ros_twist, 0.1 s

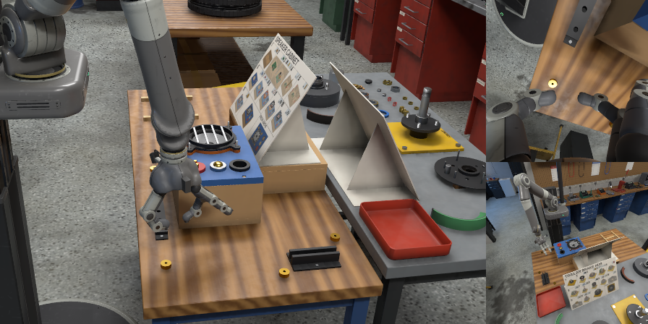R 368 -233 902, 2 2 -100, 92 40 3, 35, tips 0 -30 158, 30 122 160, 0 28 160, -30 125 157. Base. Camera 293 -1406 1694, 17 87 -47, 99 -17 5

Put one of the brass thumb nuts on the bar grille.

twist: {linear: {x: -0.064, y: -0.080, z: -0.152}, angular: {x: -0.05, y: 0.01, z: 0.07}}
gripper: {position: 0.036}
thumb: {thumb_x: 0.000, thumb_y: 0.000, thumb_z: 0.000}
index: {index_x: 0.000, index_y: 0.000, index_z: 0.000}
middle: {middle_x: 0.000, middle_y: 0.000, middle_z: 0.000}
ring: {ring_x: 0.000, ring_y: 0.000, ring_z: 0.000}
cmd_vel: {linear: {x: 0.000, y: 0.000}, angular: {z: 0.00}}
